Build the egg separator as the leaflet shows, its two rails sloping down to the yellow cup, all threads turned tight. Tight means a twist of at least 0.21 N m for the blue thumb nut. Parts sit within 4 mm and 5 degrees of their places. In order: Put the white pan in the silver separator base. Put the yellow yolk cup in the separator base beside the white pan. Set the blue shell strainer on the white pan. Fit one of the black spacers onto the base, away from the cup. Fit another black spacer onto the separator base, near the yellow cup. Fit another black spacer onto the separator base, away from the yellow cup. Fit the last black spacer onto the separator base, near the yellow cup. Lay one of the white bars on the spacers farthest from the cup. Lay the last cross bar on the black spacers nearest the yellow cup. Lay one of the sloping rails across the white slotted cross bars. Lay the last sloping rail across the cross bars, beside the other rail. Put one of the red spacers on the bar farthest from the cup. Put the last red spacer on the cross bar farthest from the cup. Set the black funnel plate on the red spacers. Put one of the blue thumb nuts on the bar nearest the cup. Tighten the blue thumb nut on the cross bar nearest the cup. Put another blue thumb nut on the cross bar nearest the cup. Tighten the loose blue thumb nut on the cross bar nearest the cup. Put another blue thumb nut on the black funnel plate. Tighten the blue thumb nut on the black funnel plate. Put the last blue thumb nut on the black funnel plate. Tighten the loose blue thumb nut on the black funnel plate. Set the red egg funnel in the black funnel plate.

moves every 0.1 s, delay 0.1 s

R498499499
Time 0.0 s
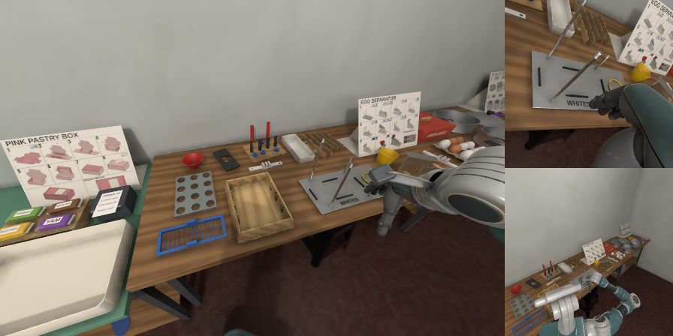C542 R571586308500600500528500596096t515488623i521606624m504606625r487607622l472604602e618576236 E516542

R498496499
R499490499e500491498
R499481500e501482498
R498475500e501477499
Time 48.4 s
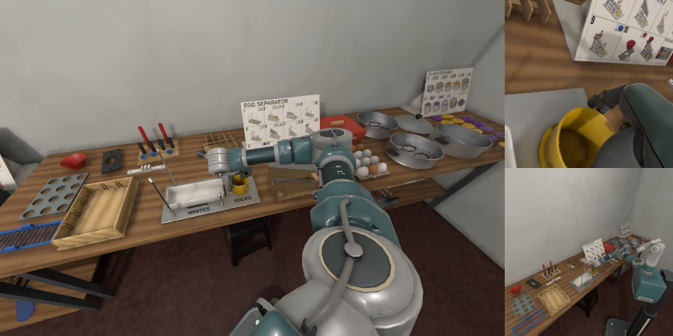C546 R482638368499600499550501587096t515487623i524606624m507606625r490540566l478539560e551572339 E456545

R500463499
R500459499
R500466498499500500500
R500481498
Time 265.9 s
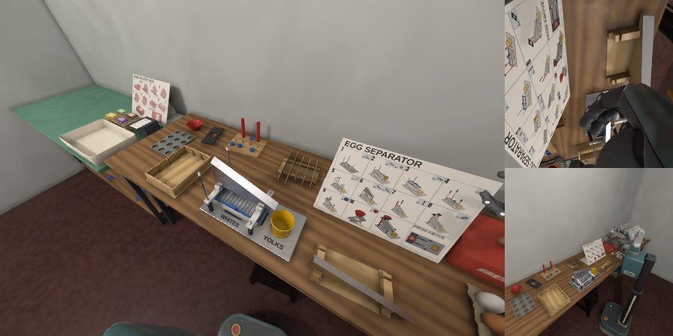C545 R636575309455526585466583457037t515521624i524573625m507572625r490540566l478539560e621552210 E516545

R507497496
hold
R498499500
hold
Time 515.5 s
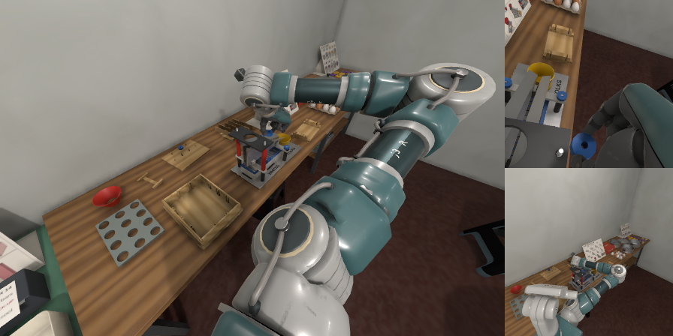C545 R512584377485596522582500557012t515527624i515564625m507545562r490542556l478542551e575532320 E435545

R499509499
hold
hold
hold
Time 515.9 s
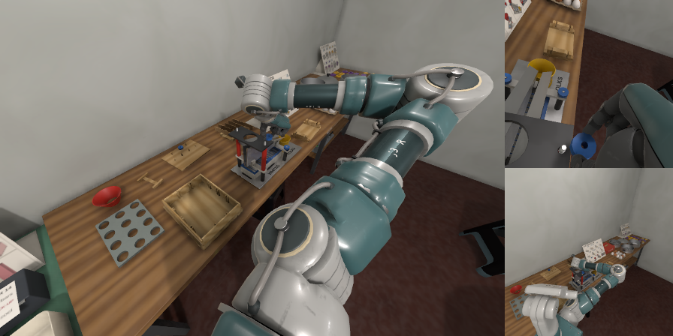C545 R512587377485596521582501557012t515527624i515564625m507545562r490542556l478542551e574532320 E435545

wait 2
R498500499
R497500500
R498500500
hold
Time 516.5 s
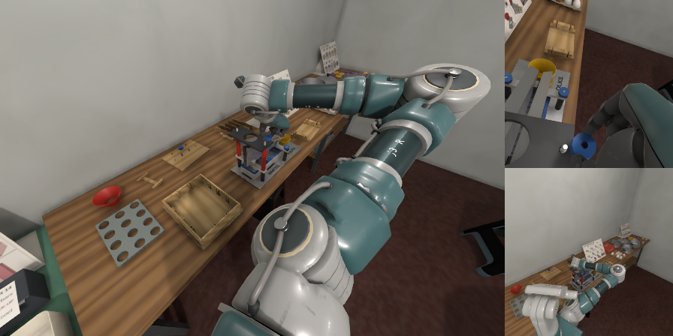C545 R511587377485596521582501557012t515527624i515564625m507545562r490542556l478542551e574532321 E435545

hold
hold
R498503501
R497506504500500499500
R496507505499500499500
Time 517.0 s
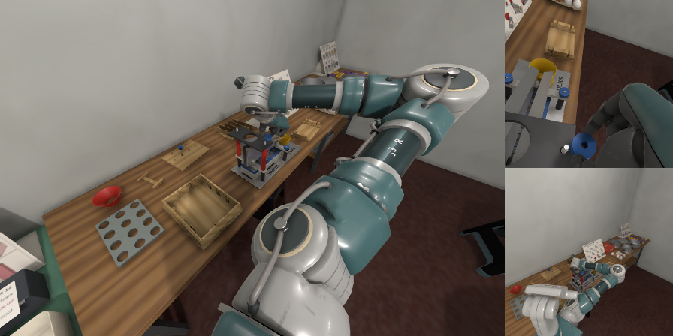C545 R511588378485596521582501557012t515527624i515564625m507545562r490542556l478542551e574532321 E435545

R496506505499500499500
R496505504
R497505503500500499500
R498503502
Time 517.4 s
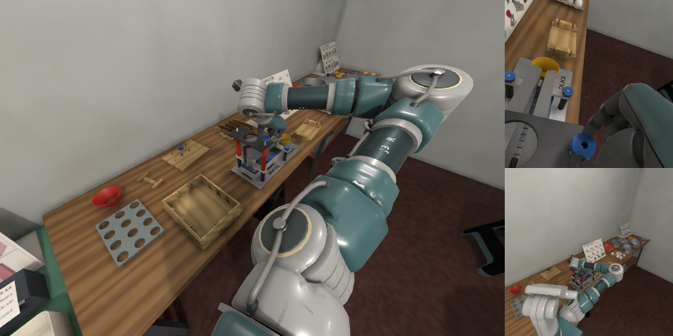C546 R510591380486597520582500557012t515527624i515564625m507545562r490542556l478542551e572533324 E435545

hold
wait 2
R500500498
R500501498
R500502499
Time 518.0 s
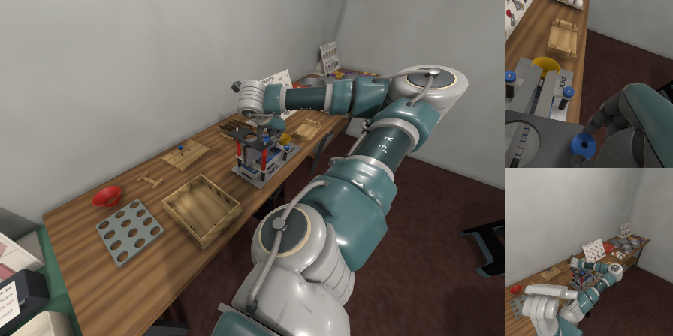C546 R510592381486597520582500557012t515527624i515564625m507545562r490542556l478542551e571533325 E435545

R499502499
R499502499
R499502499
R500502499
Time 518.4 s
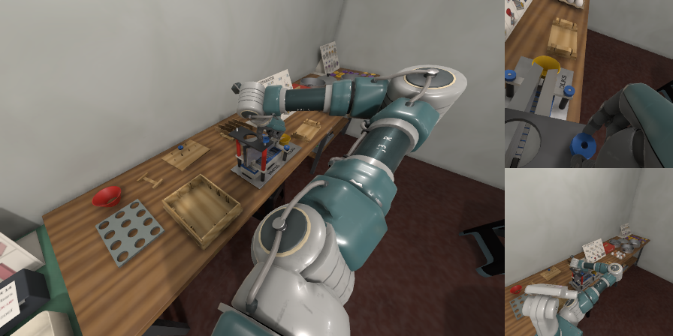C546 R510593381486597520582500557012t515527624i515564625m507545562r490542556l478542551e571533325 E435545

R500503499
R500504498
R500504498
R500504499
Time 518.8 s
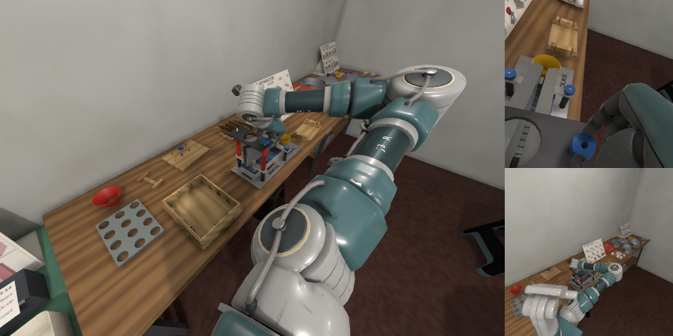C546 R510594381486597520582500557012t515527624i515564625m507545562r490542556l478542551e571533325 E435545

R500504499
R500503499
R500499499
R500499499
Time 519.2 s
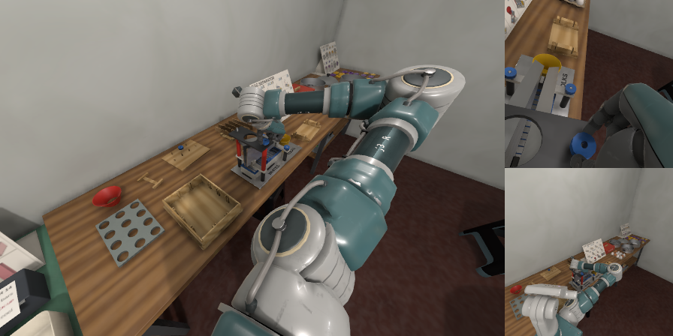C545 R510595381486597520582500557012t516527624i515564625m507545562r490542556l478542551e571533325 E435545

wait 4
Rt500511497i502490497r500501500
Rt500504499i501496499
Rt500499500i500501500r500499500
Rt500499500r500499500
Rt500499500i500502500
Rt500498500i500502500
hold
hold
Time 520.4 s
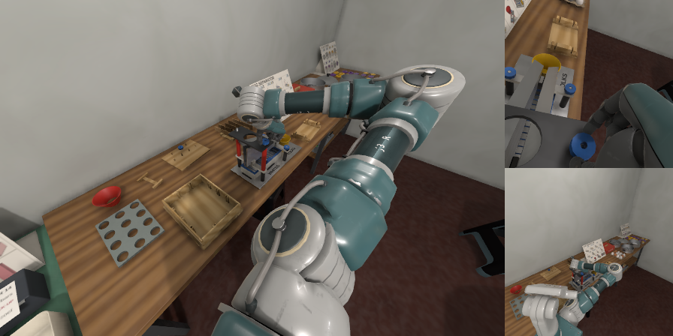C545 R510595381486597520582500557017t516524624i516568625m507545562r490542556l478542551e570533325 E435545

Ri500502500m500499503r500499502l500499502
R497499500m500499506r500499506l500499503
R495500503i500502500m499500507l501498506
R492500507t499500500m499500506l500499504
R491500510m500500506r500500502l500500503
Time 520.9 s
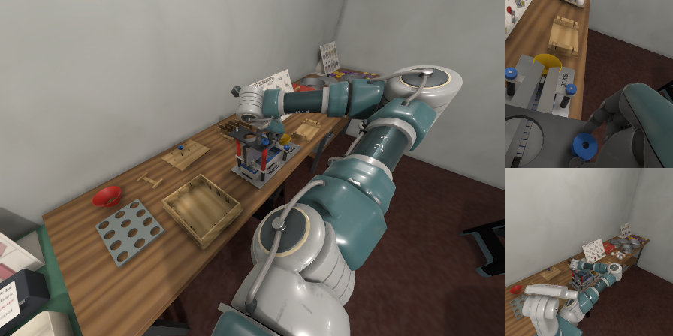C545 R509595382486597520582500557018t516523624i516570625m507544568r490540561l478541555e570534326 E435545

R493499507m500499504r500500502l500500502
Rm500500502r500500502
Rm500500501r500500502
Rr500500502l501500501
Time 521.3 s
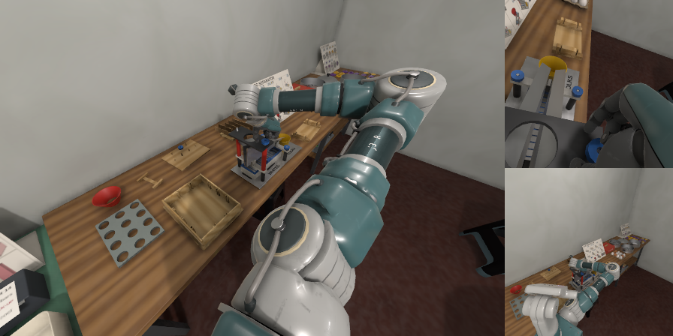C546 R507595384486597520582500557019t515523624i516570625m506543573r490540564l478540558e568535328 E435545

hold
R500500499t500504500i499496500r500500501l501499501
Rl500499501
Ri500496500
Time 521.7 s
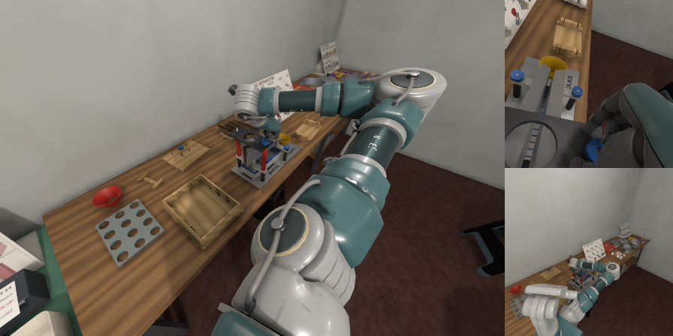C546 R507595384486597520582500557016t515525624i515569625m506543574r490540566l479539559e568535328 E435545

Rt500503501i500497500
Rt500501500i500497499
Rt500500501i500499500
Rt500502500i500498500
R499499498t501508498i501494499m500500499r500500499l500500498
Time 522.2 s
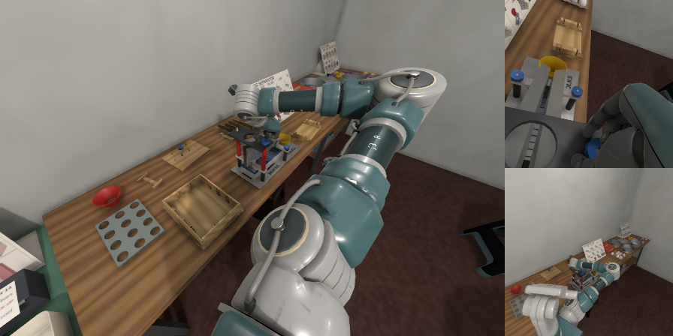C546 R507595384486597520582500557011t515528625i515565625m506543574r490540566l479539560e568535328 E435545

R497499497t500501500i500500501m500500501r500500501l501500500
R495500494i500502500m500500501r500500501
R496500491l500500501
R501500489
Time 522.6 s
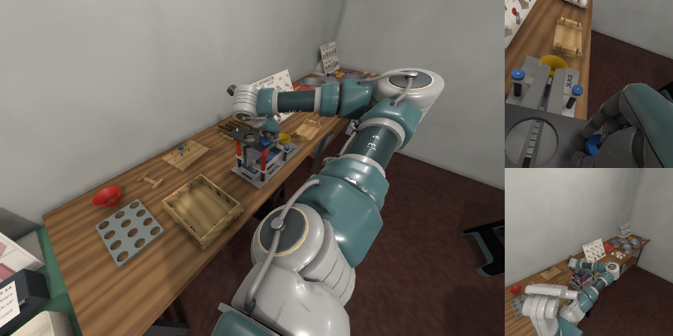C546 R505595383486597520582500557009t515530624i516564625m507543575r490540566l479539560e567535329 E435545

R505499487
R508499485500499500500i499498500
R510499482i499495500
R509500481i499490499
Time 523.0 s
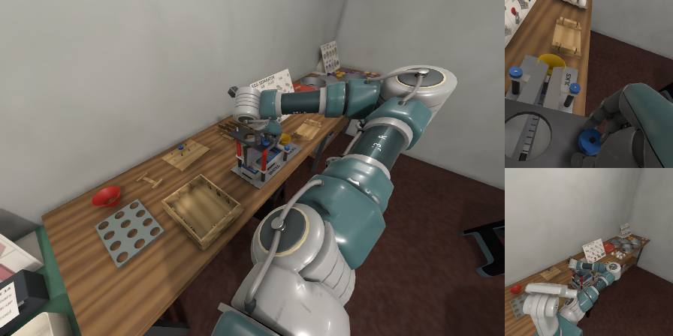C546 R508595379486597521582499558014t515529625i516573627m507543575r490540567l478539560e569534326 E435545

R509500488i499488498
R513500501i500489498
R513500510i501491498
R505500513i500498499
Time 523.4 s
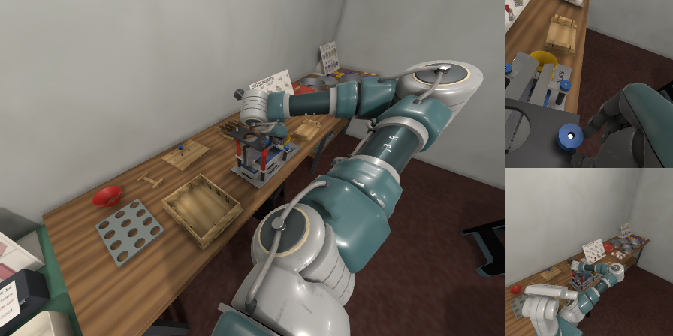C545 R512595378486597520582500558009t515529625i515562625m507543575r490540567l478539560e572531322 E435545

R496500511i499503500
R491500512i499505501e494509511
R490500513t506504500
R490501515t509506499
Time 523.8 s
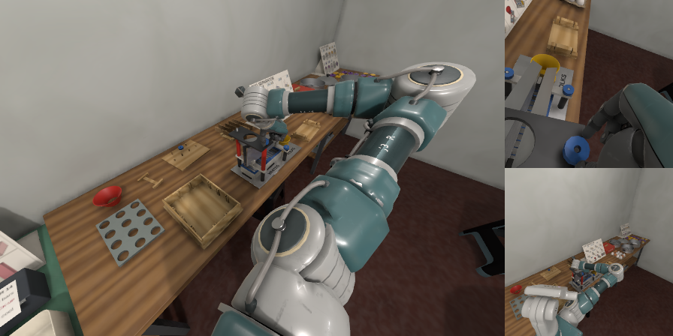C545 R511595382486597520581500558015t508523625i515563625m507543575r490540567l478539560e571532324 E435545

R489501510501501500500t510510499i500501500
R485500499t508512498
R486499488t504509498
R495499484t499500500
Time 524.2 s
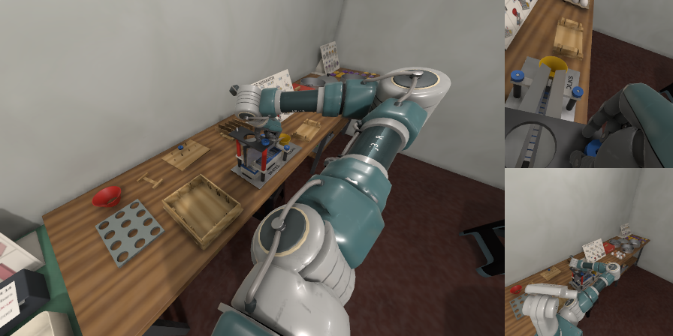C546 R506596384486597520582500558007t518531624i515564625m507543575r490540567l478539560e568535327 E435545

R504499485t497497501
R508500485t496496501
R509499483i499494499
R508500483i500490498
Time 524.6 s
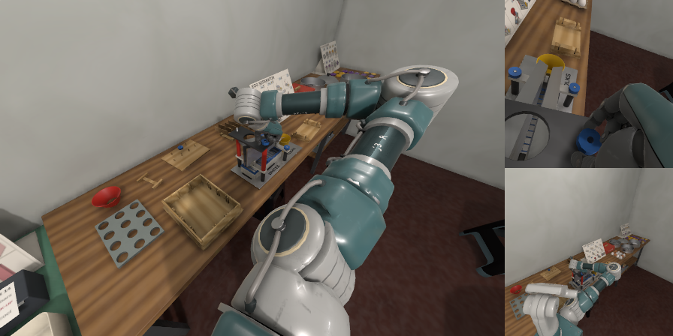C546 R508595379486597521582499558013t516529624i515573627m507543575r490540567l478539560e569534326 E435545

R509500489i500488498
R513500500i501489498
R513500510i501491498
R505500513i500498500
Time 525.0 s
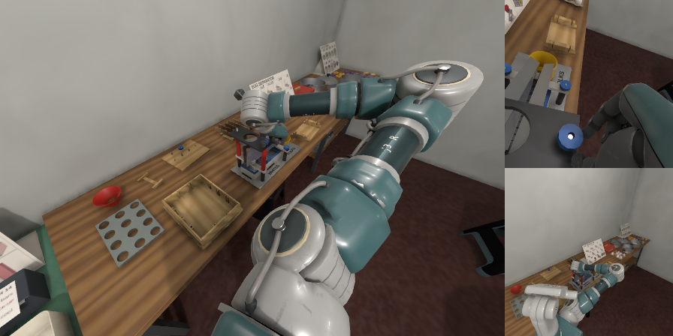C545 R512595378486597521582500558008t515529624i515561625m507543575r490540567l478539560e573531322 E435545

R496500511i499503501
R491500512i499505501
R490501513t506504500e492510512
R490501514t509507500
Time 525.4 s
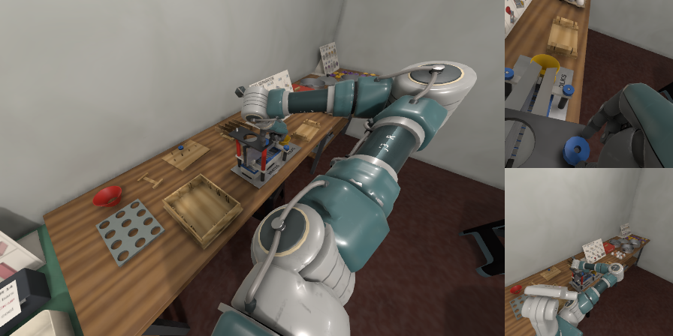C545 R511595382486597520581500558016t508522625i515563625m507543575r490540567l478539560e571532324 E435545

R489501510t511510499i500501500
R486500499t508512498
R486499489
R494498484t498500500
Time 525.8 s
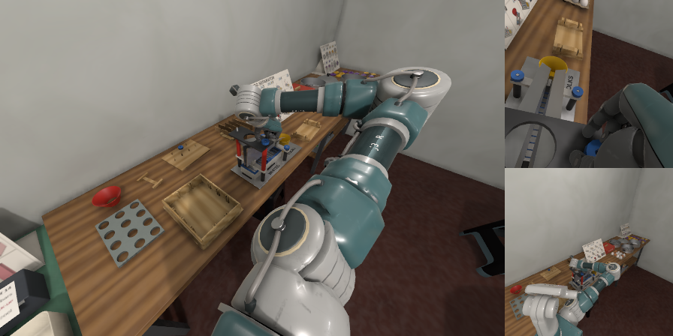C546 R506596384486597520582500558007t519531624i515564625m507543575r490540567l478539560e568535327 E435545

R503499485t496497501
R508500485
R509500483i499494499
R508500483i499490498
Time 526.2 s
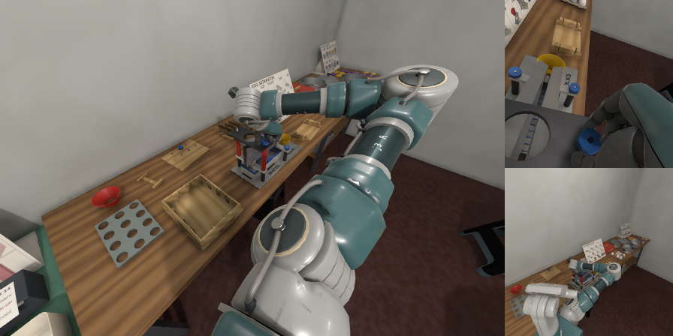C546 R508595379486597521582499558013t515530625i515573627m507543575r490540567l478539560e569534326 E435545

R509500489i500488498
R513500500i501488498
R513500509i501491498
R505500513i500497499
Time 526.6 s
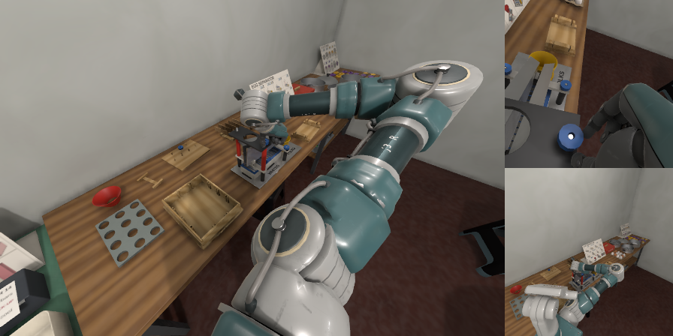C545 R512595378486597521582500558008t515529625i515561625m507543575r490540567l478539560e572531322 E435545

R496500512i499503501
R492500512i499505501
R491501513t506504500
R490501514t509507499
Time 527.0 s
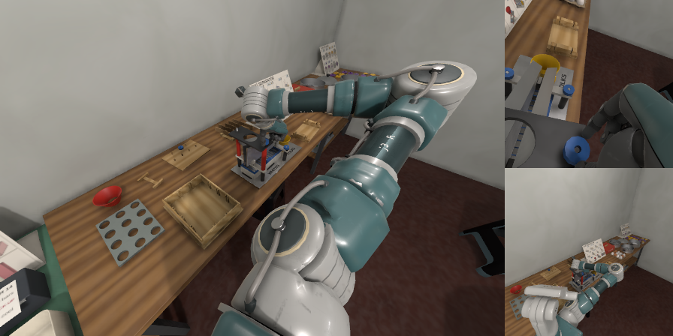C545 R511595382486597520581500558016t508522625i515563625m507543575r490540567l478539560e571532324 E435545

R489501510t510510498e492510512
R485501499t508512498
R487499489t504509498
R495499484t498500500
